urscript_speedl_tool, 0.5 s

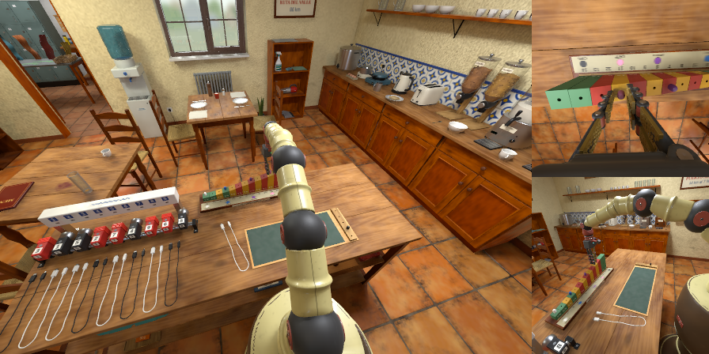R 30 770 878, 0 100 0, -97 0 -26, 26. Base. Camera 947, 0 69 73, 100 0 0

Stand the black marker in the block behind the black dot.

speedl(in_tool([0.000, 0.000, -0.024, 0.00, 0.00, 0.00]), a=5)
rq_move(201)
set_base([0.000, 0.000, 0.000])
